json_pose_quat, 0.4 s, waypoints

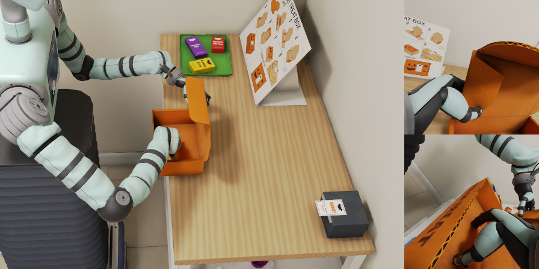R 426 -36 874, 25 -1 -97, 8 100 1, 67, tips 12 -1 104, 15 79 104, 3 79 105. L 505 76 977, 17 -86 -49, -98 -19 0, 23, tips 12 -23 103, 17 -58 105, 3 -61 105. Base. Camera 330 -1157 2190, 11 67 -73, 99 -9 6
{"right": {"position": [0.426, -0.036, 0.874], "rotation": [0.124, 0.038, 0.991, -0.002], "gripper": 0.067, "thumb": [0.012, -0.001, 0.104], "index": [0.015, 0.079, 0.104], "middle": [0.003, 0.079, 0.105]}, "left": {"position": [0.505, 0.076, 0.977], "rotation": [0.321, 0.666, -0.550, 0.390], "gripper": 0.023, "thumb": [0.012, -0.023, 0.103], "index": [0.017, -0.058, 0.105], "middle": [0.003, -0.061, 0.105]}, "base": [0.000, 0.000, 0.000]}

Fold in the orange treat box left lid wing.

{"right": {"position": [0.426, -0.038, 0.864], "rotation": [0.122, 0.036, 0.992, -0.009], "gripper": 0.065, "thumb": [0.013, 0.001, 0.104], "index": [0.017, 0.079, 0.105]}, "left": {"position": [0.513, 0.072, 0.976], "rotation": [0.321, 0.666, -0.549, 0.389], "gripper": 0.018, "thumb": [0.013, -0.026, 0.103], "index": [0.017, -0.056, 0.105], "middle": [0.003, -0.059, 0.105]}}
